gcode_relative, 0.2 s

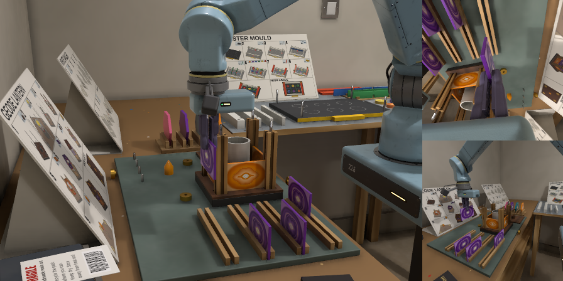R 610 161 172, 0 0 -100, 100 0 0, 4. Base. Camera 806 905 406, -25 -92 -29, -97 26 0

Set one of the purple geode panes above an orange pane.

G91 G1 X-10.4 Y-28.8 Z41.3 A0.0 B0.0 C0.0 S0.0
